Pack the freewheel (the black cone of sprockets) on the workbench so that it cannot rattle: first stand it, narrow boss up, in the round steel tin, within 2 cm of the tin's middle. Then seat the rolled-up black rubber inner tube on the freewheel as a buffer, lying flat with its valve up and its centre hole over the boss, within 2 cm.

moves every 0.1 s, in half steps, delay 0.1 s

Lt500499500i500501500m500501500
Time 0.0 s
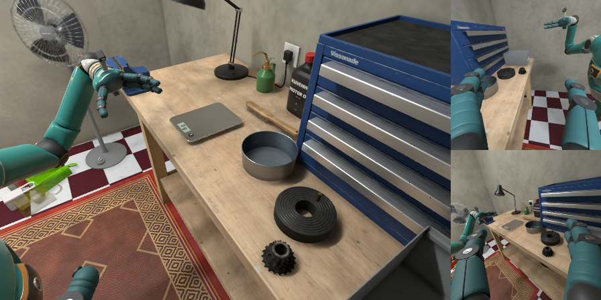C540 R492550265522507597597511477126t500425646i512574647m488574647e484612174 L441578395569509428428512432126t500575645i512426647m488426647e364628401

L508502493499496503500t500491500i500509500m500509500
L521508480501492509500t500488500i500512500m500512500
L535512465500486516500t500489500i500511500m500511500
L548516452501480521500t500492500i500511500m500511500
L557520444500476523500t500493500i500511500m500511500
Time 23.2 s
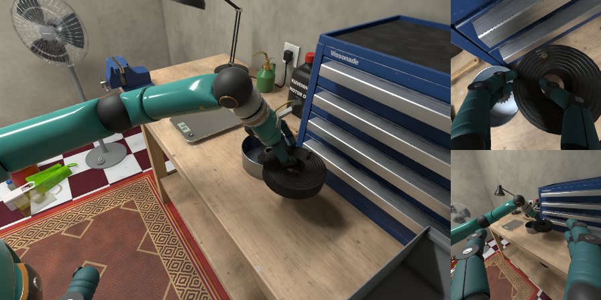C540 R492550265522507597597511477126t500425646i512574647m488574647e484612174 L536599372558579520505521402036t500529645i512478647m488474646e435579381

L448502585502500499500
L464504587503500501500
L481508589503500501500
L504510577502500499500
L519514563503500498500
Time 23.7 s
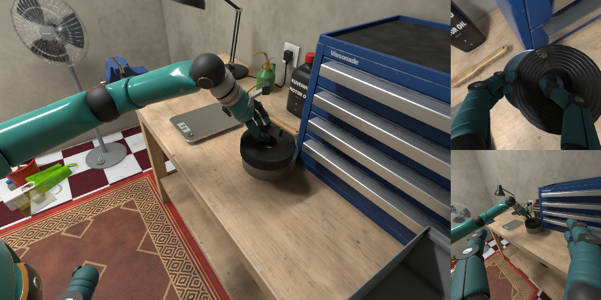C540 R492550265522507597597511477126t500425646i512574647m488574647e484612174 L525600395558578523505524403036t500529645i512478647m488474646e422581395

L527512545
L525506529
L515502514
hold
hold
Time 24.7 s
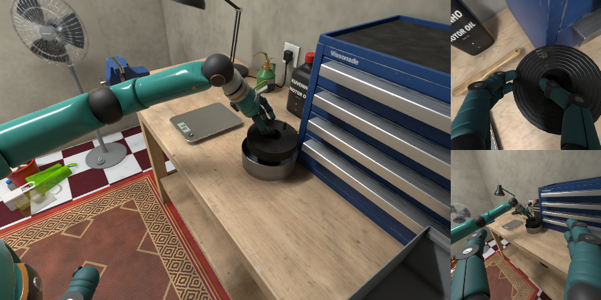C540 R492550265522507597597511477126t500425646i512574647m488574647e484612174 L530605406559577524505526404036t500529645i512479647m488474646e424582393

L499526498
L500522500
L499518498
L499510498
hold
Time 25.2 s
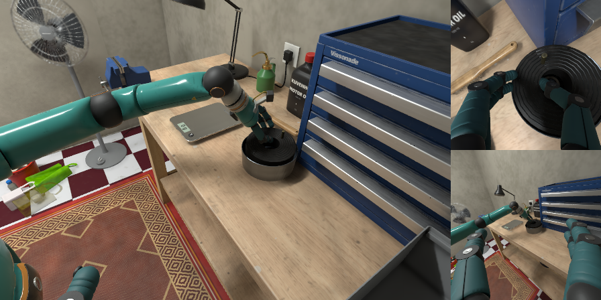C540 R492550265522507597597511477126t500425646i512574647m488574647e484612174 L529611405559577525505527404036t500529645i512479647m488474646e423585394

hold
L500500500t500475491i500523490m500519494
Lt500491498i500508498m500507499
Lt500501500i500499500m500499500
Lt500502500i500498500m500498500
Lt500503500i500496500m500497500
Lt500503500i500495500m500496500
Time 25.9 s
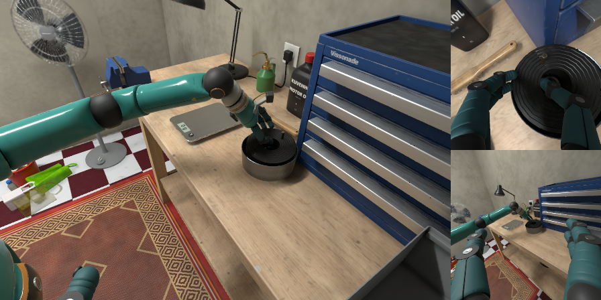C540 R492550265522507597597511477126t500425646i512574647m488574647e484612174 L529611405559577525505527404039t500531645i512478647m488472646e423586394

Lt500506500i500489500m500495500
Lt500503500
Lt500501500
hold
L500498500
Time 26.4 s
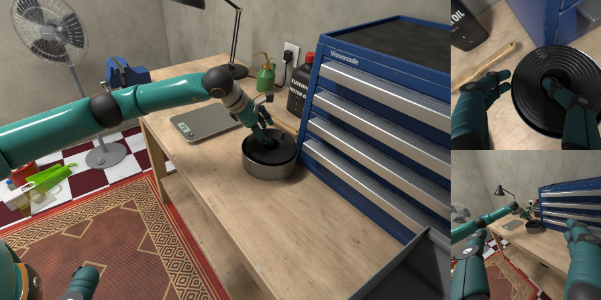C540 R492550265522507597597511477126t500425646i512574647m488574647e484612174 L529611405559577524505527404052t500536645i512467647m488467646e423586394

L503492501
L504482500
L503468498
L495458496500498500500
L477450486498496497500e490488511
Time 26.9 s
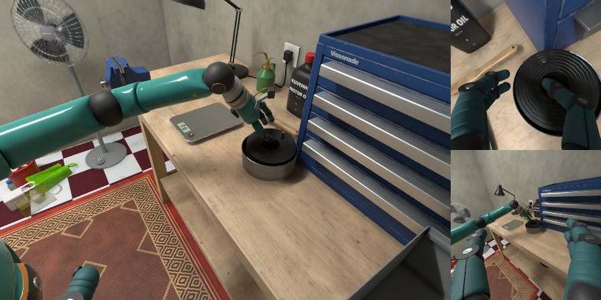C540 R492550265522507597597511477126t500425646i512574647m488574647e484612174 L530607405559577524505526404052t500535645i512466647m488466646e424583393

L460448473494492494500
L444460461489484490500
L434472453486478488500
L431482451483476487500
L432482453483476487500
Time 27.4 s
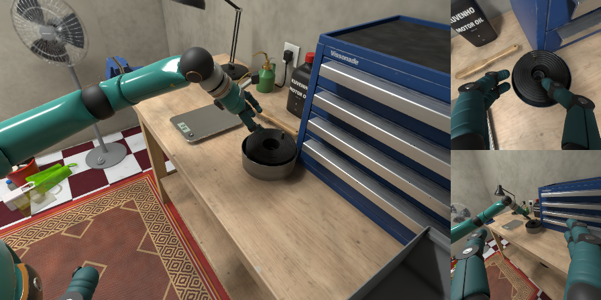C540 R492550265522507597597511477126t500425646i512574647m488574647e484612174 L518595397561575526518519403052t500535645i512466647m488466646e416582399

L441484456484480489500
L449486463485484490500
L462492472489486493500
L470492478491490494500
L484496489496494498500
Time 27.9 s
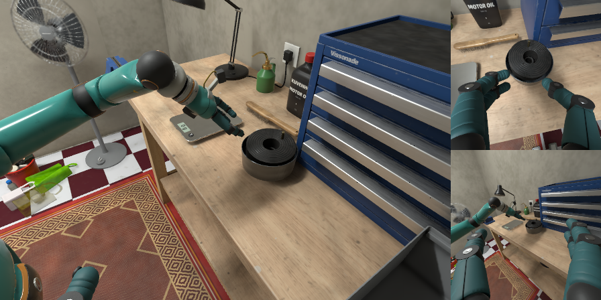C540 R492550265522507597597511477126t500425646i512574647m488574647e484612174 L503591386565571527536503407052t500535645i512466647m488466646e408584404

L495500496
hold
hold
hold
hold
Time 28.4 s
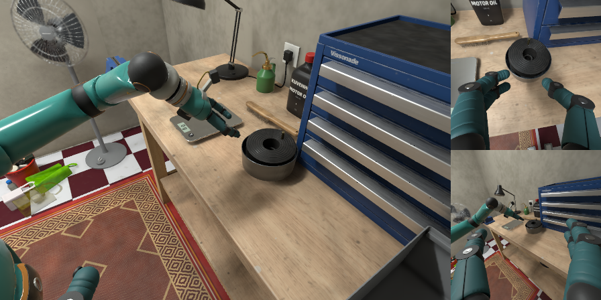C540 R492550265522507597597511477126t500425646i512574647m488574647e484612174 L501591385565571528539501408052t500535645i512466647m488466646e408584404

hold
hold
hold
hold
hold
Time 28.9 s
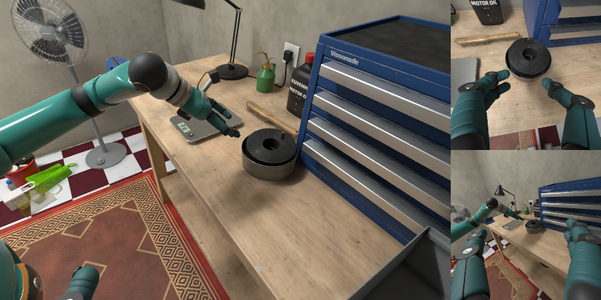C540 R492550265522507597597511477126t500425646i512574647m488574647e484612174 L501591385565571528539501408052t500535645i512466647m488466646e408584404

done
